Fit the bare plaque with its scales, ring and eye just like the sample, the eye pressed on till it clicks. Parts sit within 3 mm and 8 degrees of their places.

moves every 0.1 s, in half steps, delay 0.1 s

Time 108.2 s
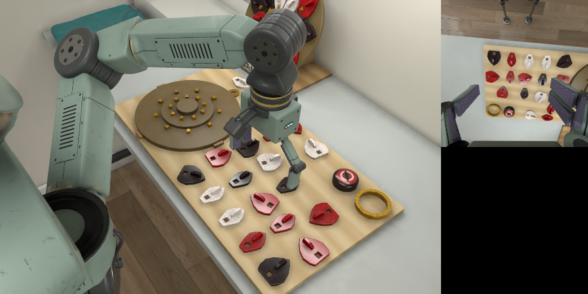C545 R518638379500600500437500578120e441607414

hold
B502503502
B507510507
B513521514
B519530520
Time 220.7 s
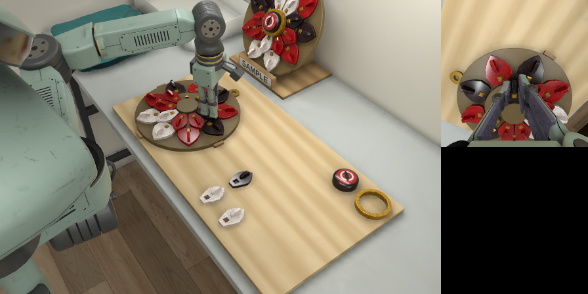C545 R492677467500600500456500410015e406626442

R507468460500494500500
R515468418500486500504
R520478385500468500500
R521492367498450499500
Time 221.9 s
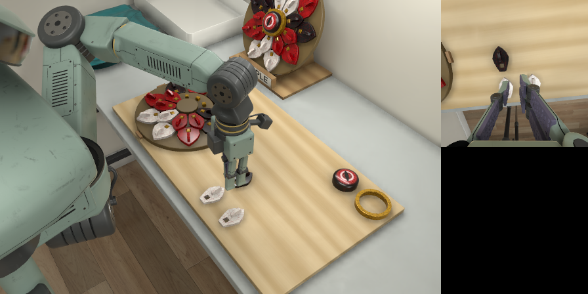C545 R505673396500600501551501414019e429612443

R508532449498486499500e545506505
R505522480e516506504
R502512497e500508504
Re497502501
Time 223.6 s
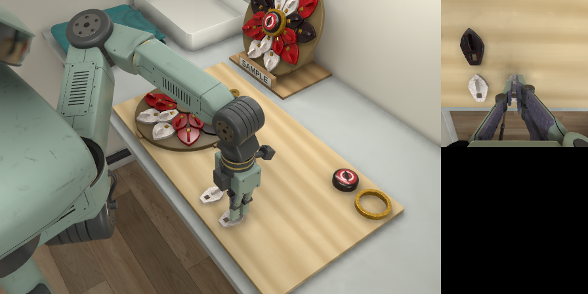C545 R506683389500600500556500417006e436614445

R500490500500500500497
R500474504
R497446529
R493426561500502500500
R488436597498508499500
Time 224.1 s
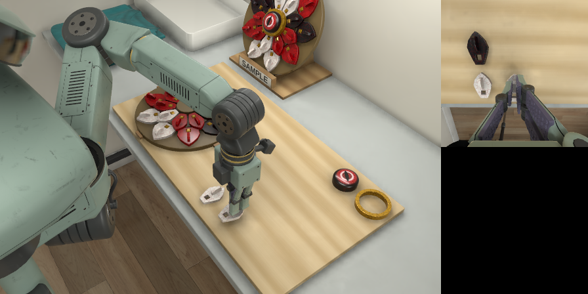C545 R506675393500600500556500417006e429612444

R484460624500512500500
R482482640499516502500e434540499
R481494641501518503500e444544500
R482500644502518501500
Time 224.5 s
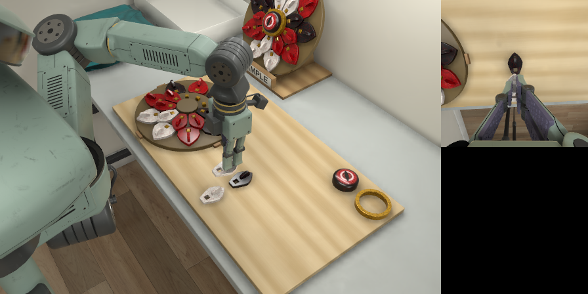C545 R502667418500600499548499412006e415619443

R482502644503518499500e464508491
R482502644502518501500e474490490
R482500644502518501500e487496495
R482502649503520499500
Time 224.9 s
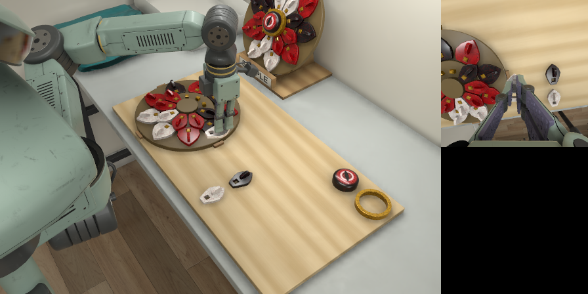C545 R498667448500600499536499407006e409621442

R482506640503518499500
R484518620503514499500
R489532591502508501500
R494534554
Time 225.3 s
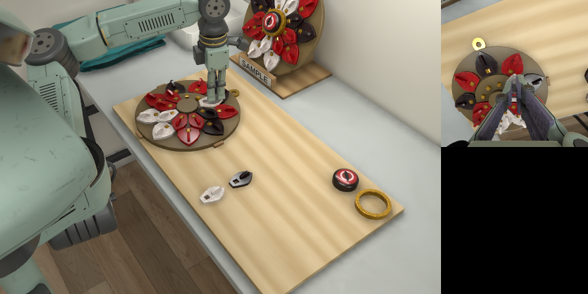C545 R494669474500600499526499403006e411625443

R499526522503502499500
hold
R500504500
R502502501502500501500
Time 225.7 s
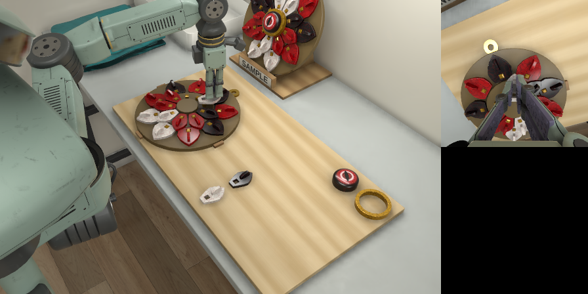C545 R494674479501600499525499403006e411626444

hold
hold
hold
R500508500
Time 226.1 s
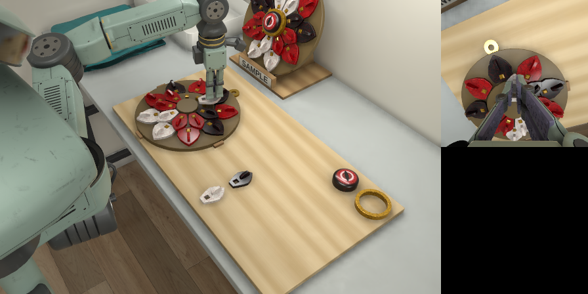C545 R494674479500600500525500403006e412626444

R500516500
R500520500
R500516500
R500510500
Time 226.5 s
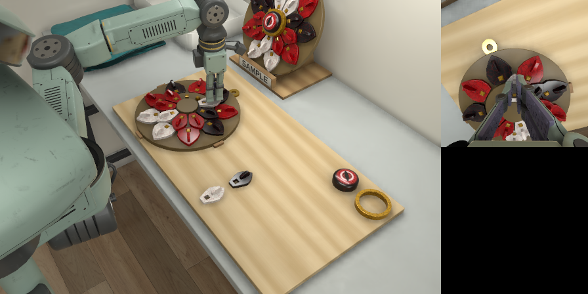C545 R494677479500600500525500403006e411628444

hold
hold
hold
R500500500500500500509
hold
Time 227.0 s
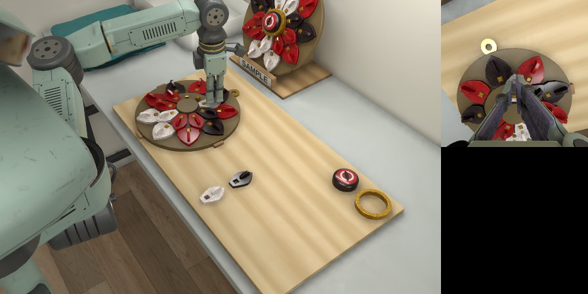C545 R494678479500600500525500403006e411628444

hold
hold
hold
hold
R500488500
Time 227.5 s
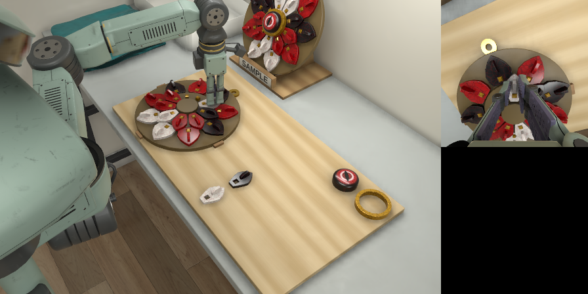C545 R494678479500600500525500403015e411628444

R500478493
R501468462500498500500
R501468422500496500504
R501478390500490500500
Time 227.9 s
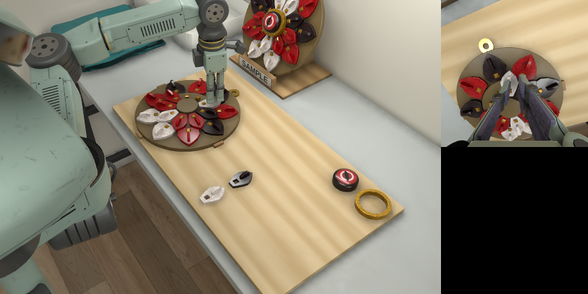C545 R494672472500600500526500403016e410625443

R502490372500482500500
R503500363497478501500
R501500362497478501500
R502500360497478501500
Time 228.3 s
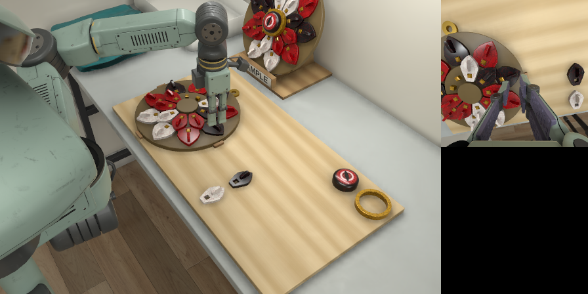C545 R495671445500600501538501408019e405621440

R502500360498478499500
R502502360498478499500
R502506365497478501500
R501520385497484501500
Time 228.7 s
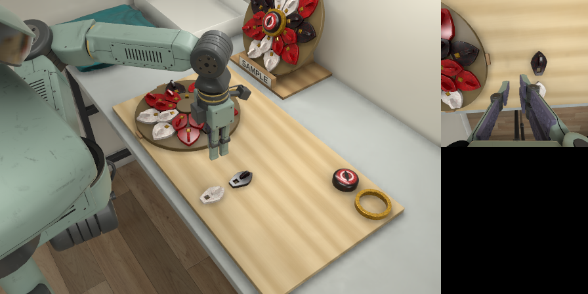C545 R495671420500600501551501414019e406616439

R502534416497490501500e531496511
R500532452
R501524478
hold
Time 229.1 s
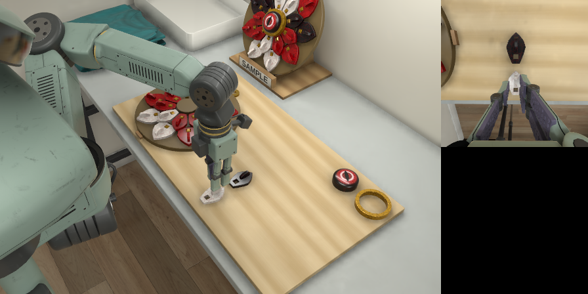C545 R496677405500600501556501417019e413614441

hold
hold
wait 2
R502512501
R502524501
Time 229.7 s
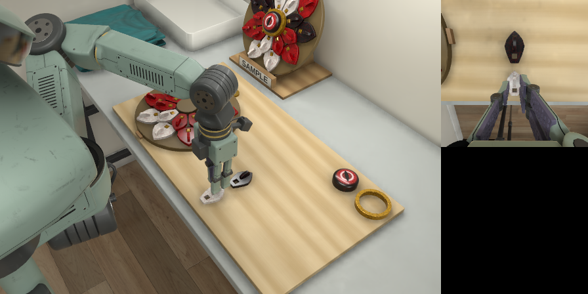C545 R496678405500600500556500417019e413614441

R500526500
R498518499500498500487
R500512500
R500508500
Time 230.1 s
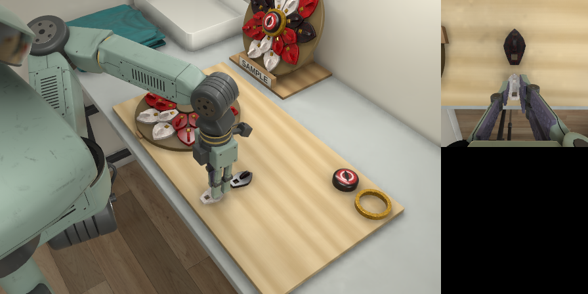C545 R496682405500600500557500418015e414616442

hold
hold
hold
R500490500500500500497
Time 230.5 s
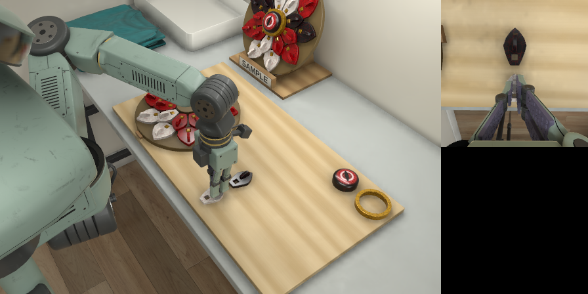C545 R496683405500600500557500418006e414616442

R500474504
R498448527
R494428554500498500500
R492436590500492500500
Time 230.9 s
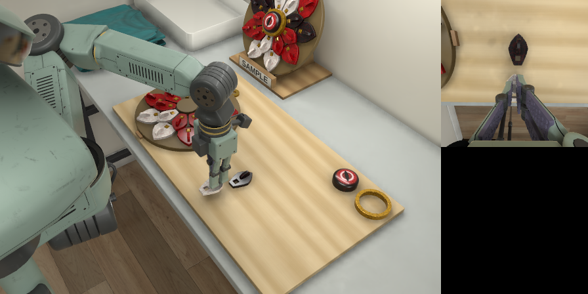C545 R495673410500600500557500418006e410613440

R489458616500488500500
R487480631500484500500
R487494635500482500500
R488500638502482501500
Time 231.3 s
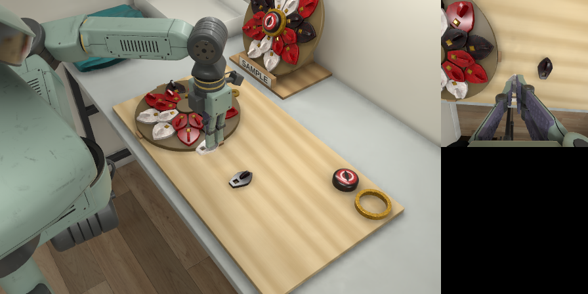C545 R493667436500600499565499424006e403615437

R488502638502482501500
R489500636503482499500
R488502638503480499500
R486502637502482501500e524514514
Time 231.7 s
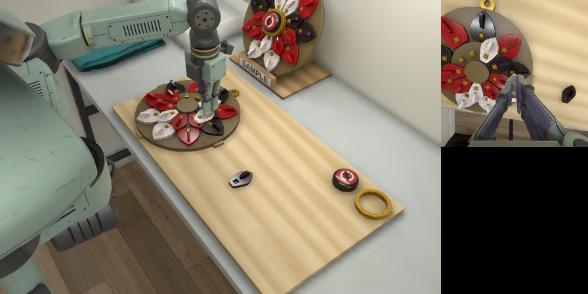C545 R490667464501600499575499434006e404618438

R488506634502482501500e529518517
R489520616502486501500
R491532587504492500500
R496532551504496500500
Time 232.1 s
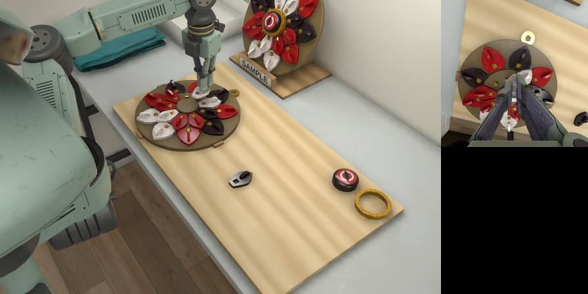C545 R487671487500600499581499441006e410622442

R500524521
hold
hold
R500500500
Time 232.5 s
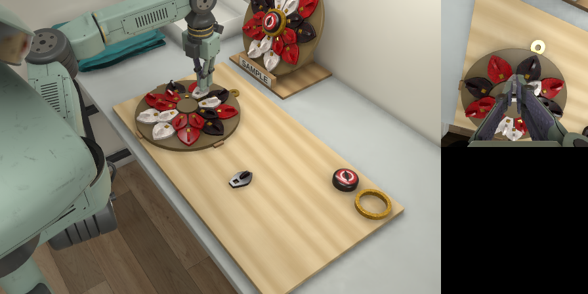C545 R487674489500600500581500442006e410623443

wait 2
R500510500
R500518500
R500520500
R500516500
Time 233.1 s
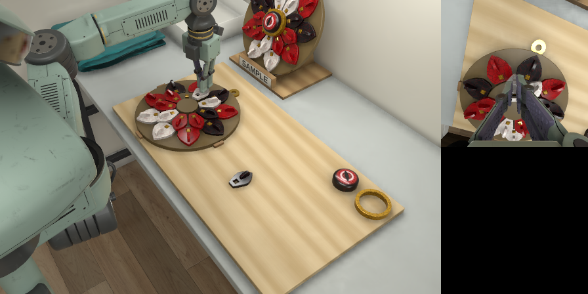C545 R487676489500600500581500442006e410624443

R500512500
hold
hold
R500500500500500500509
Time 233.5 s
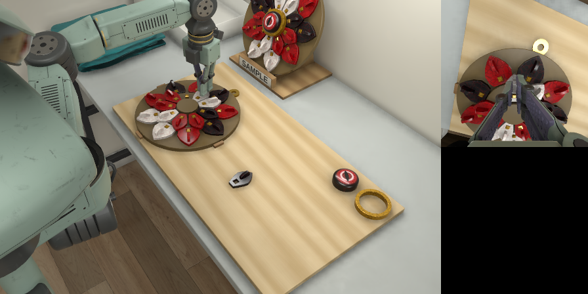C545 R487678489500600500581500442006e410625443

hold
hold
hold
hold
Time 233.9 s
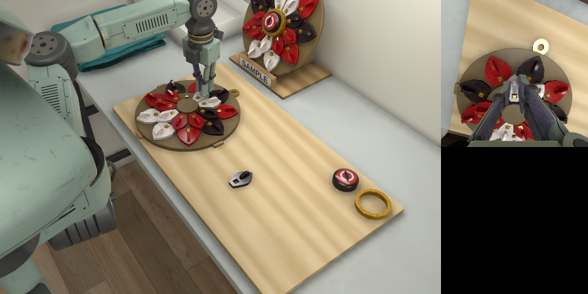C545 R487678489500600500581500442015e410625443

hold
R500488500
R504476493500502500500
R513466461
R526468423500504500504
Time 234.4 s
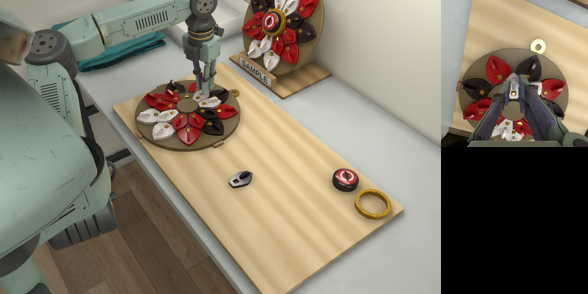C545 R488674487500600500581500441015e410623442

R538478390500512500500
R543492373500518500500
R544500366497520501500
R544500366497520501500
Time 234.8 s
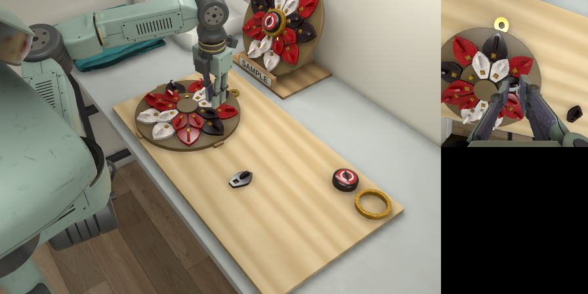C545 R496671462500600501574500433019e409619441

R545500365498522499500
R545500365498524499500
R545502365497522501500
R544504366497520501500e562492513
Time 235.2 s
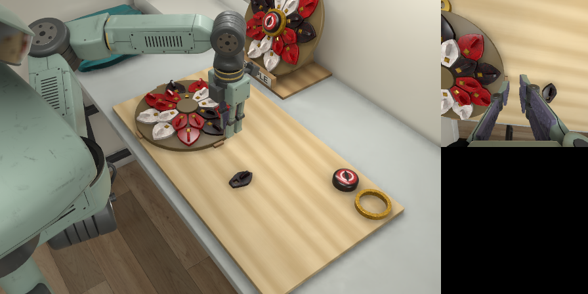C545 R506671435500600501563500422019e416616443

R537520387498516499500
R527534416498510499500
R518532453
R508522482
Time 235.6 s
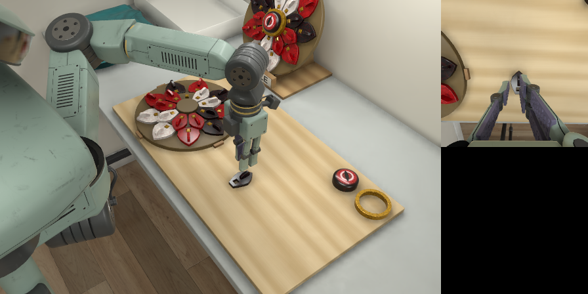C545 R512676417500600500556500417019e427616445

hold
R500504500
hold
hold
hold
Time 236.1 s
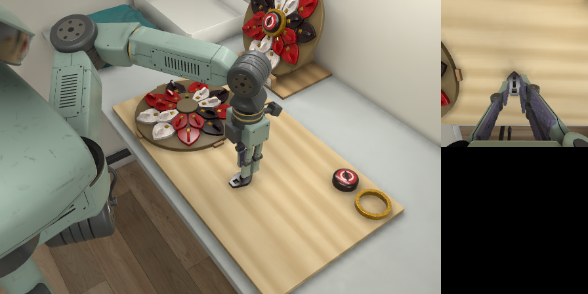C545 R513678416500600500556500417019e427617445

R500512500
R500524500
R498526499
R498518499500500500487
R500510500
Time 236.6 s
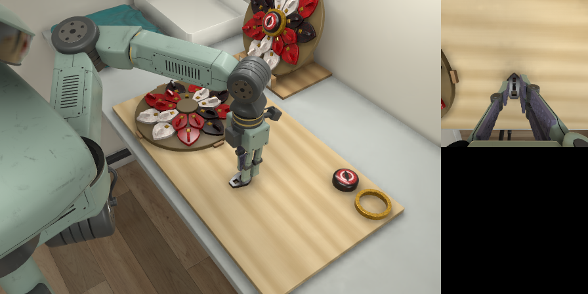C545 R512682416500600500556500417019e427619445

R502506501
hold
R500502500
hold
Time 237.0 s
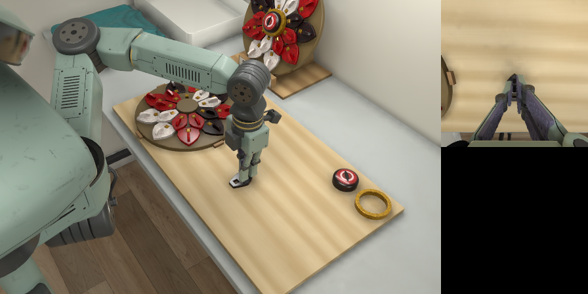C545 R513683416500600500556500417006e427619446

R500502500500500500497
hold
hold
hold
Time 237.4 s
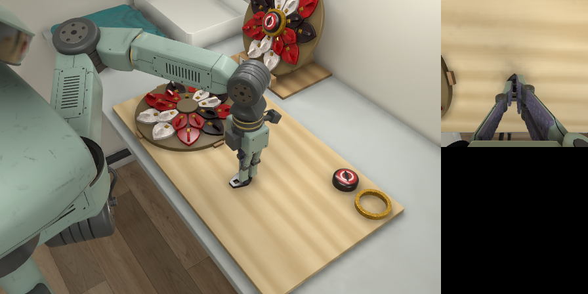C545 R513683416500600500556500417006e427619446

hold
R500490500
R498476503500498500500
R489446524500496500500
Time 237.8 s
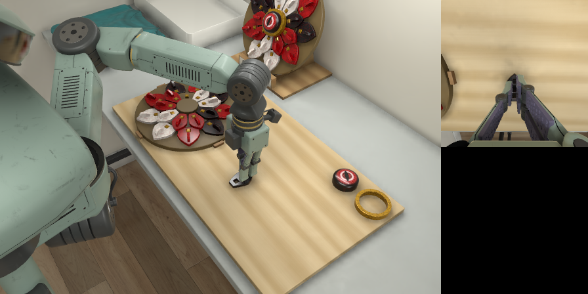C545 R512681416500600500557500418006e427618445

R476428551500492500500
R460436581500478500500
R450456607500462500500
R443480619500452500500e430502481
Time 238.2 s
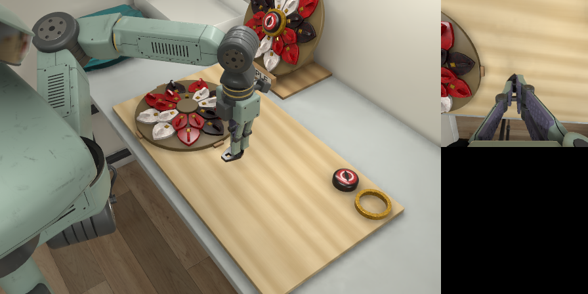C545 R505668431501600500568499427006e415614442

R440492625500448500500e441506482
R440500625501444503500e452504484
R443500624501444503500
R444502622502446501500
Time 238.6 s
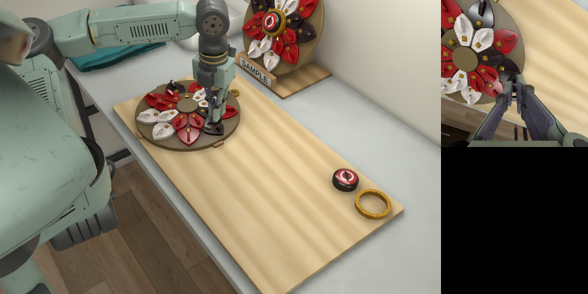C545 R493667457500600499591500458006e405615438

R442502626502446501500
R442502621502446501500
R443504619502448501500
R452518604503460499500
